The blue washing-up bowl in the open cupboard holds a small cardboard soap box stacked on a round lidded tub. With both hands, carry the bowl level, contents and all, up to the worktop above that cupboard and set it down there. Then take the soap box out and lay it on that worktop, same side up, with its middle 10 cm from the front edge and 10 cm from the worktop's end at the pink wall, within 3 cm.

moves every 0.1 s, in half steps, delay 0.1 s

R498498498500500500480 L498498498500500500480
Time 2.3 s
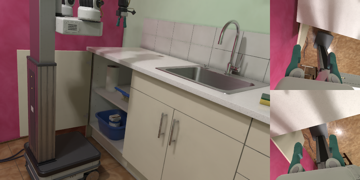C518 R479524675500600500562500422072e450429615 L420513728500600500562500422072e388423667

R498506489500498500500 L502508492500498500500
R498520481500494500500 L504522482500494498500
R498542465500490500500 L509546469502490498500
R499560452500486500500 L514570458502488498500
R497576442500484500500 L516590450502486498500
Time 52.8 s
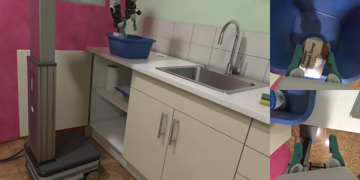C518 R494526648504600508589500454071e470401624 L481540705532591526563500422062e447426656

L477426521
L460442548
L444470573
L434494592e493504556
L431500595e497514557
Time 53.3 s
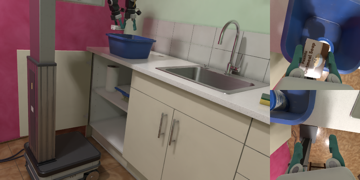C518 R494525648504600508589500454071e470401624 L472528716532591525562500422062e440413664

L431502595e496516561
L433500594e494518564
L432502593e491522566
L432502591e487526565
L434512592
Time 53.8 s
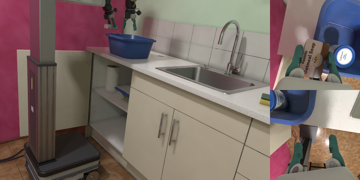C518 R494525648504600508589500454071e470401624 L456529739532591525562499422062e439417679

L438530584
L447556570
L458580548
L473598529
L482606514
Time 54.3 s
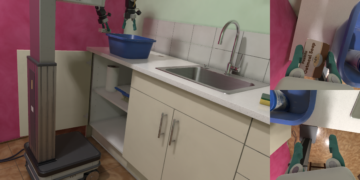C518 R494525648504600508589500454071e470401624 L443542757532591525562499422062e436430696

L487608505e496602526
L487606501
L490594500
L494578501
L498556500
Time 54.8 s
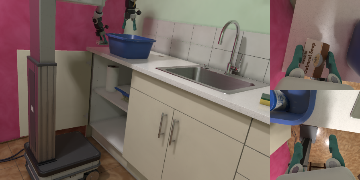C518 R494525648504600508589500454071e470401624 L440568760532591525562499422062e433454703

L498538498
L501518496
hold
hold
hold
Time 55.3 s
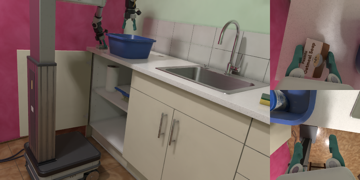C518 R494525648504600508589500454071e470401624 L440575760532591525563500422062e431462704

hold
hold
L498500498500500500510
hold
hold
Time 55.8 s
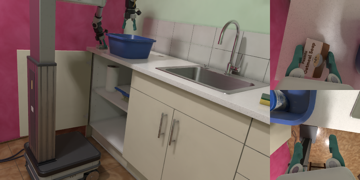C518 R494525648504600508589500454071e470401624 L440575760532591526563500422062e431462704

hold
hold
hold
L499494496
L497476493
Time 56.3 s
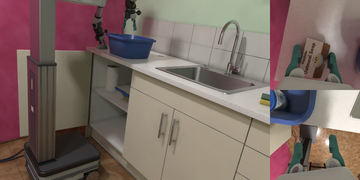C518 R494525648504600508589500454071e470401624 L440575760532591525563500422072e431462704

L492456492
L485430486
L476414480e522426485
L467404472
L462406469
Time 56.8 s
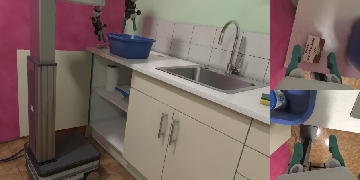C518 R494525648504600508589500454071e470401624 L437561757532591526563500422072e434451702

L465420472
L472440477
L485468486
hold
hold
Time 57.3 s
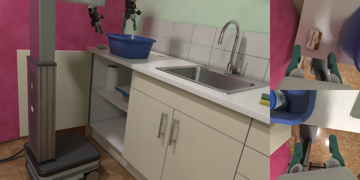C518 R494525648504600508589500454071e470401624 L430546752532591526563500422072e436435698

hold
R493502511502502502460 L505482487496500501460
R488504526501508504460 L514462474493502505460
R481510549504516509460 L526440457487502505460e505438462
R477514564506522510500 L539432439482502506500
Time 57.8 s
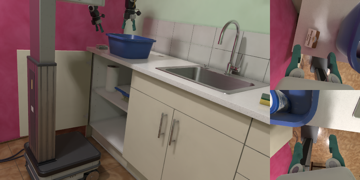C518 R493526652503600508587502450071e470402626 L432542749531593522562498422066e436431697

R475518574508524510500 L553448422477500509460
R474520576508526510460 L566470408475502511468
R475520574508526510468 L573490404473502510500
R475520572508526510500 L575500404473504508500
R474524570510524510500e494538534 L573510406475504509500
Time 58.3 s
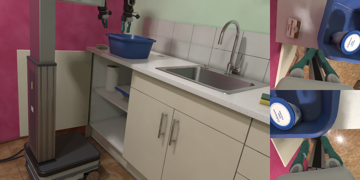C518 R487531670496599514574512434027e468409634 L447533730524597504562488422000e438418684

R475530566510524509500e499542533 L568518409477504509500
R480530551509518506500 L553524428482502508500
R486526536505514503500 L538524451487502503500
R492516519 L518516473
R496506507502502500500
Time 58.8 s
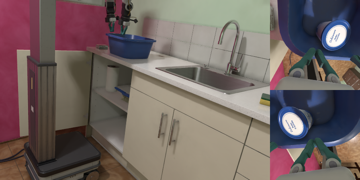C518 R482538684493598520561520424000e468418641 L461538713518598489561480423000e443422675

R498500500502500500500 L499498496498500500500
hold
hold
hold
hold
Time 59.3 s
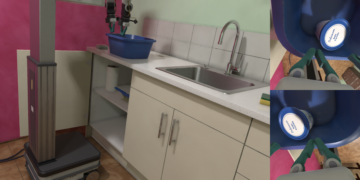C518 R482539684493598521561521424000e468419641 L461539712518598487561479424000e443423675

hold
R500498498
hold
hold
hold
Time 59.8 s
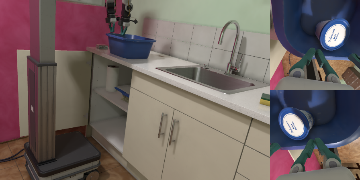C518 R482539684493598521561521424000e468419641 L461539712518597487561479424000e443423675

R500514500 L500514500502500500500
R500530500 L500532500
R500546500 L500546502
R502550502 L502550502
R501548504 L502548500
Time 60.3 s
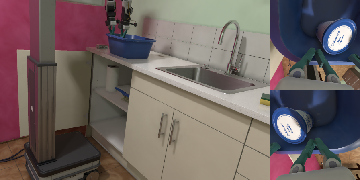C518 R483546684492598520561521424000e470423643 L461545713518598488561479423000e444427677

R501540506 L504542501
R504524511 L510524500
R505508515 L518508500
R511498517 L522498501
R515496516 L522498501
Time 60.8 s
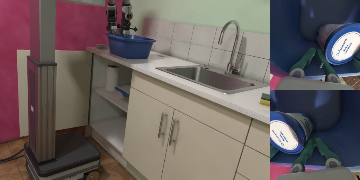C518 R484553688492598520561521424000e471432645 L464553713518598488561479423000e446435679

R520498513 L526498504
R522498511 L528498504
R522498511 L530498503
R522498511 L530498503
R522498511 L528498502
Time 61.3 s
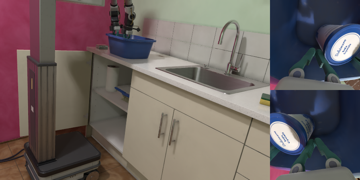C518 R490553691493598520561521424000e471434646 L470553715518598488561480424000e447437678

R520498511 L526498502
L519498498
hold
R496498501
hold
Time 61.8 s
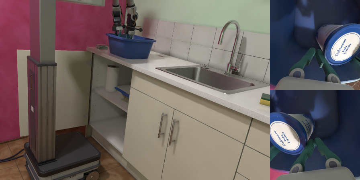C518 R493553692493598520561521423000e472436646 L474553717518598488561480424000e447440678

hold
R496492483 L484492498
R495482466 L467482503
R495452458 L460452505
R494422462500500500540 L463422502500500500540
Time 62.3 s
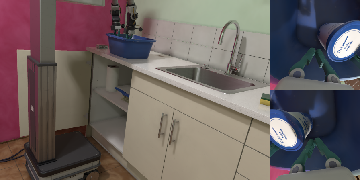C518 R493551688493598521561521424000e473434644 L470551717518598488561479423000e447438678

R491404459500500500540 L459404501500500500540
R487404450500500502540 L449402499500500500540
R482410436500500502540 L435410497500500500540
R479420430498500502540 L427420496500500502540
R481440438498500500532 L436440494500500502532
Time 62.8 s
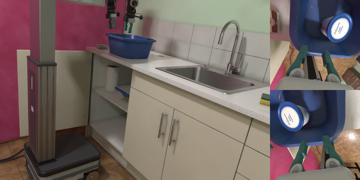C518 R490529676493597521561521424046e472412634 L458529718519598489561480423046e441418675

R484458453 L450456495
R490476473 L472476496
R496490489
hold
hold
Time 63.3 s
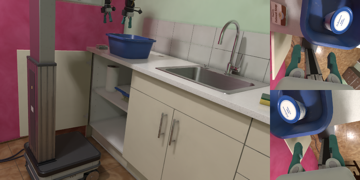C518 R488521668493598521561521424072e469402627 L450521717518598489561480423072e436410673

hold
L497498497
hold
hold
hold
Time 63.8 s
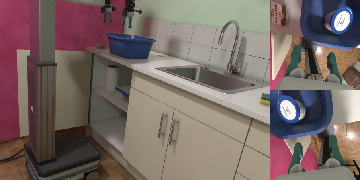C518 R488521668493598521561521424072e469402627 L450522717518598489561480423072e436410673

hold
hold
hold
hold
hold
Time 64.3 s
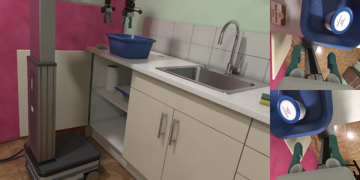C518 R488522669493598521561521424072e469402627 L450522717518598489561480423072e436410673

hold
hold
hold
hold
hold
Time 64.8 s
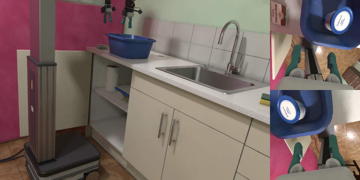C518 R488521669493598521561521424072e469402627 L450522717518598489561480423072e436410673

done
